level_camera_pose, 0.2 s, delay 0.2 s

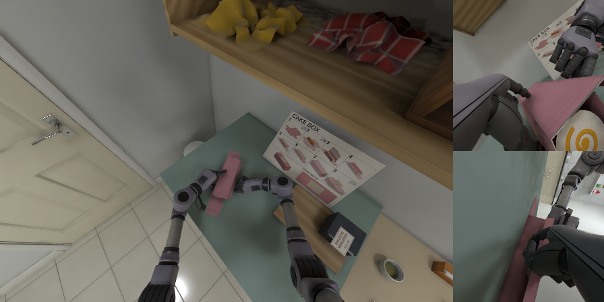R 67 745 303, -54 46 71, -80 0 -60, 0, tips 32 78 94, 26 110 121, 5 40 64, -11 37 59, -27 36 55. L -43 740 306, 38 83 41, -52 56 -65, 57, tips 13 0 125, 25 -100 126, 5 -44 69, -11 -40 62, -27 -38 56. Base. Head 0 57. Camera 786, 0 84 54, 100 0 0
R517686326446546571420500440000t500500500i500500500m500500500r500500500l500500500 L489685326538583541448556435057t500500500i500500500m500500500r500500500l500500500 B500500500 E500500

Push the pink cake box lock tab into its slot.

R517686326447546571420500440000i500501500m500499501l500499500 L488685326536583542454555430056t503500500i500504501m500499498r500499498l500499498
